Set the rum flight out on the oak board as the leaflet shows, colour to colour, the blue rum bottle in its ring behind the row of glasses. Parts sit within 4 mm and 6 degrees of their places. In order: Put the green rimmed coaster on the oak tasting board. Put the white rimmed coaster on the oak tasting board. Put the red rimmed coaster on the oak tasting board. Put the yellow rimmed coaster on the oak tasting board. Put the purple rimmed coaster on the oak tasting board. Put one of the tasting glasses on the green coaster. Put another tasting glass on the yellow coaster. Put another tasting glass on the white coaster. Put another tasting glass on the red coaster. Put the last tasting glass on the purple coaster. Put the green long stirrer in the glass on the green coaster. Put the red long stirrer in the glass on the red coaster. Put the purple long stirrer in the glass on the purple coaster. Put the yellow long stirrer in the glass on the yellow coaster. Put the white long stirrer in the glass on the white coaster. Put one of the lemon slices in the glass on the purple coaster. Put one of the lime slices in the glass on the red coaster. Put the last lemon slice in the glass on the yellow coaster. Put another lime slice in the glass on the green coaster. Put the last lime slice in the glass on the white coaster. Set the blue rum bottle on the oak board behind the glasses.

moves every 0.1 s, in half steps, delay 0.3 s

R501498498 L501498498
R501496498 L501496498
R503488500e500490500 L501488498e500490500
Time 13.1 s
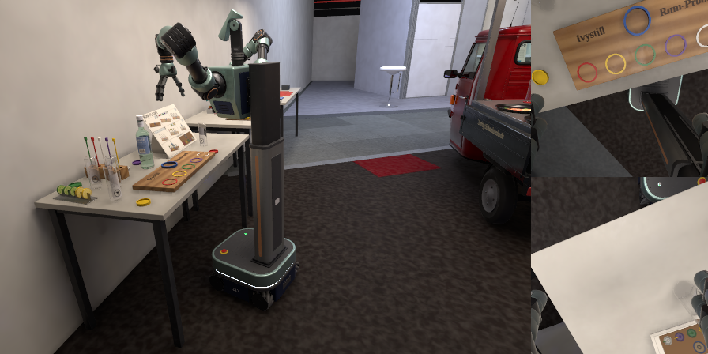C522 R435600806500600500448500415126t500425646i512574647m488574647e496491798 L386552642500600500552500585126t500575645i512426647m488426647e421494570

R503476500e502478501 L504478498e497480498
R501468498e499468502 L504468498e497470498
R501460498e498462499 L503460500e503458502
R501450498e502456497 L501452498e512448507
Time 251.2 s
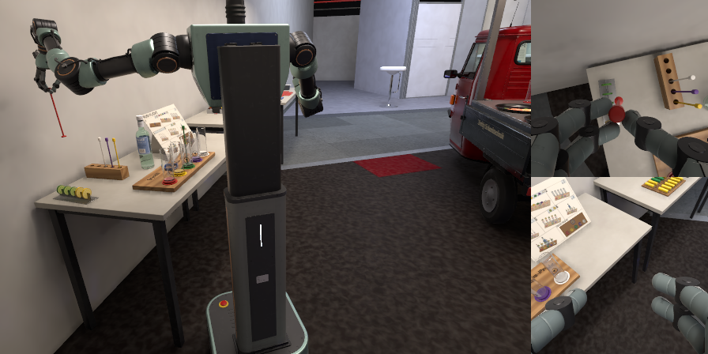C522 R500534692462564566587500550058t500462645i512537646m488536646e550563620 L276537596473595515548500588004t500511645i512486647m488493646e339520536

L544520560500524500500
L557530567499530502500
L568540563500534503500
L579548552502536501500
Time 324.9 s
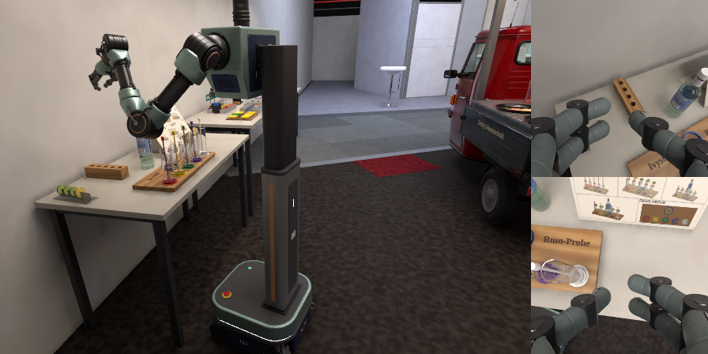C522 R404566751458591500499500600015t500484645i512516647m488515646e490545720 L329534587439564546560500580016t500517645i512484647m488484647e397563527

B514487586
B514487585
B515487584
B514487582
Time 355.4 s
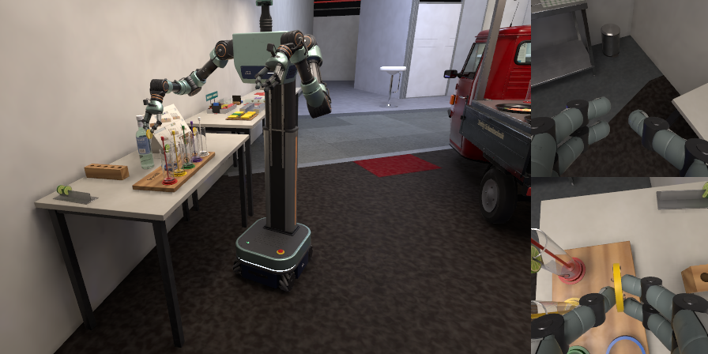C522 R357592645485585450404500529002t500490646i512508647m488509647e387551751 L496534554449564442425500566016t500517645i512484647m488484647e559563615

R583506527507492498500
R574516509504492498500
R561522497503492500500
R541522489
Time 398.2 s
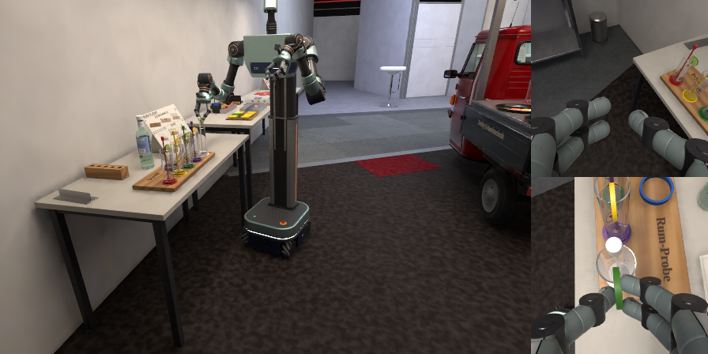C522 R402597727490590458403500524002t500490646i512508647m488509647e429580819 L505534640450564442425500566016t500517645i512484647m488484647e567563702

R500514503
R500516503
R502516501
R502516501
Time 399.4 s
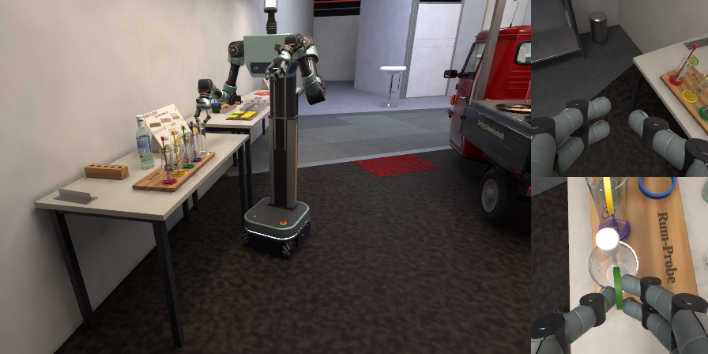C522 R402605727489590458403500525002t500490646i512508647m488509647e433581821 L505534640450564442425500566016t500517645i512484647m488484647e567563702

Rt500502499i500498499m500499499
Rt500499500i500501500m500501500
Rt500498500i500502500m500502500
Rt500497500i500503500m500503500
Rt500496500i500504500m500504500
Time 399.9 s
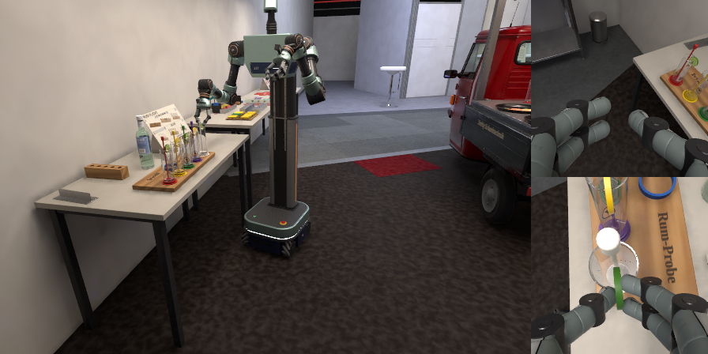C522 R402605726489590458403500525003t500489646i512509647m488510647e434581821 L505534640450564442425500566016t500517645i512484647m488484647e567563702

Rt500494500i500507500m500505500
Rt500496500i500505500
Rt500498499i500503499
hold
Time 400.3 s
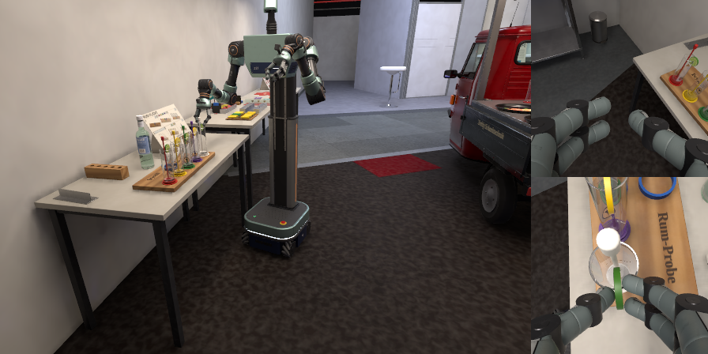C522 R402605726489590458403500525010t500486646i512512647m488513647e434581821 L505534640450564442425500566016t500517645i512484647m488484647e567563702

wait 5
R500498503
hold
hold
R499484507
R501468511t500496500i500504500m500504499
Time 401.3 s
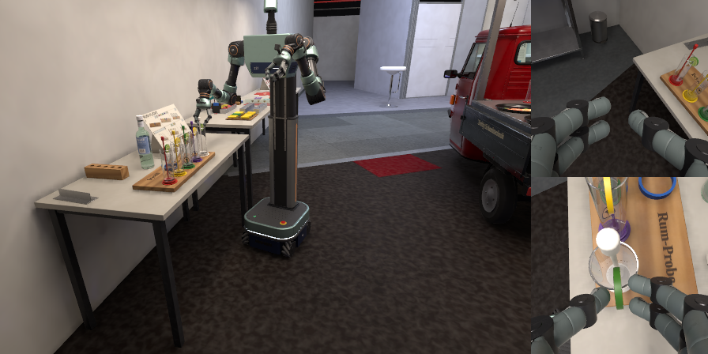C522 R402605727489590458403500525016t500483645i512516646m488516647e433581821 L505534640450564442425500566016t500517645i512484647m488484647e567563702

R499458512t500487500i500513500m500513499
R493454512497502500500t500479500i500521500m500521500
R478448508490508503500t500474500i500526500m500526500
R461444505486512505500t500474500i500527500m500527500
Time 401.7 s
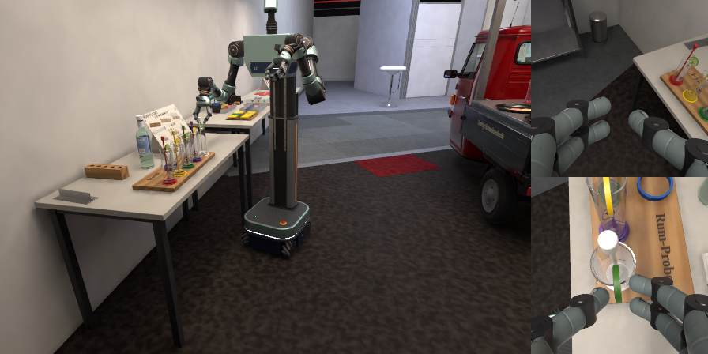C522 R402599728489590458403500525023t500479645i512519646m488519646e429579822 L505534640450564442425500566016t500517645i512484647m488484647e567563702

R440444496482518506500
R425450489478522508500
R418468482475522509500t500496500
R417490473474524510500
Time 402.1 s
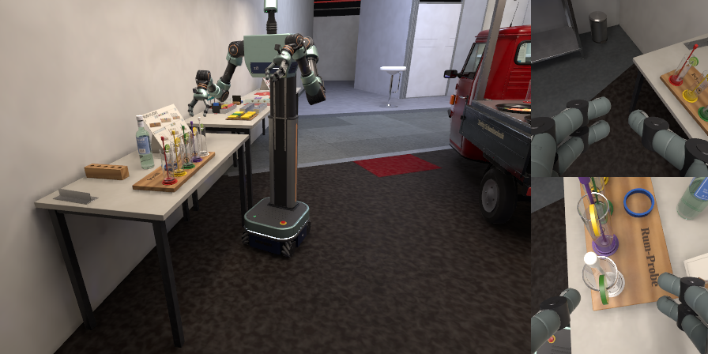C522 R393588728482586451406499534082t500450646i512549647m488548647e415571828 L505534640449564442425500566016t500517645i512484647m488484647e567563702

R419512467476524512500
R418526462476524514500
R421536458476524517500
R423542455478524518500
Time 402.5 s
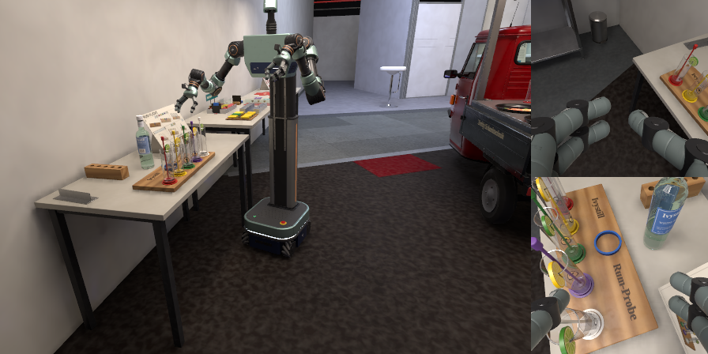C522 R374585722467574442413501550089t500446646i512552647m488552646e408566831 L505534640450564442425500566016t500517645i512484647m488484647e567563702

R426548452479524517500
R431548451481522518500
R445542457486516515500
R457536461490510510500
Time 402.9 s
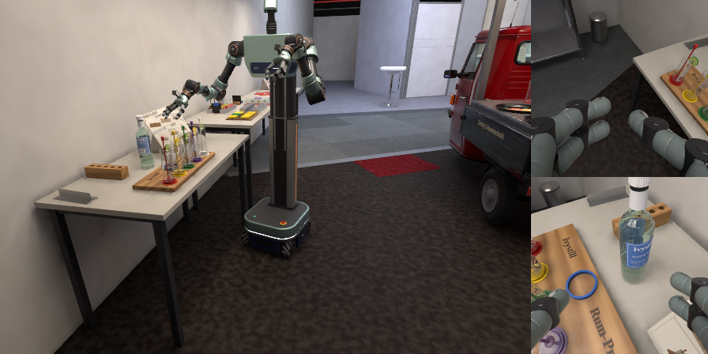C522 R356593712449560438423501564089t500446646i512553647m488552646e417574820 L505534640450564442425500566016t500517645i512484647m488484647e567563702

R469524471495506506500
R484516482
R495508491499502502500
hold
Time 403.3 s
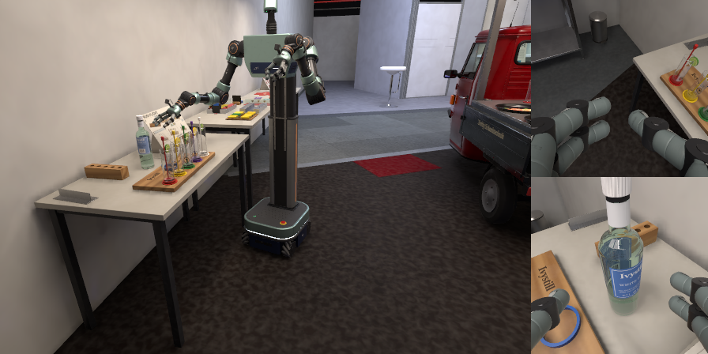C522 R345601704439551439429500570089t500446646i512553647m488552646e420577809 L505534640450564442425500566016t500517645i512484647m488484647e567563702

hold
hold
R491506495
R480512487
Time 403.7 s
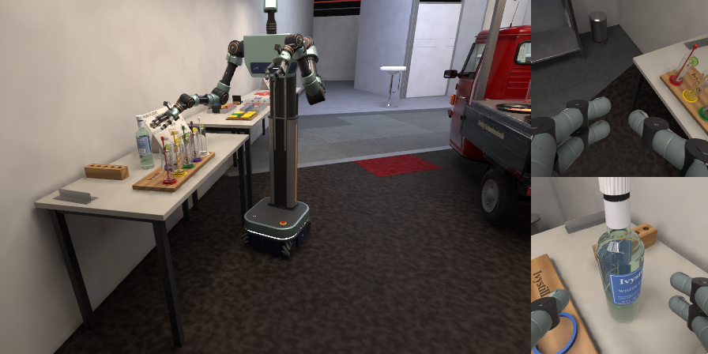C522 R344602702438550439430500571089t500446646i512553647m488552646e421577807 L505534640450564442425500566016t500517645i512484647m488484647e567563702

R470520474
R463528466
R458534460
R458534460
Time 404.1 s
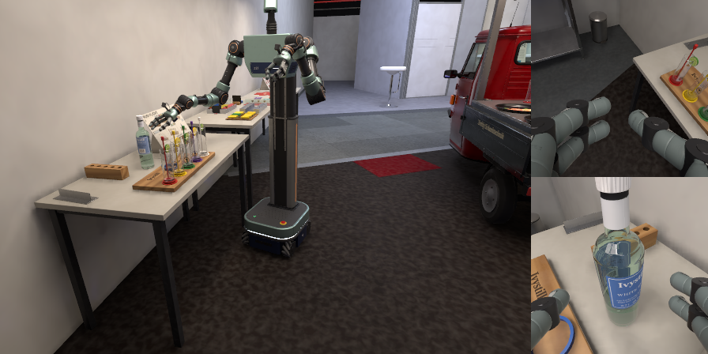C522 R340605699438550439430500571089t500446646i512553647m488552646e420575802 L505534640450564442425500566016t500517645i512484647m488484647e567563702

R461530462
R469524468t500505500i500496500m500495500
R477516477t500513500i500488500m500488500
R485510486i500488500m500488500
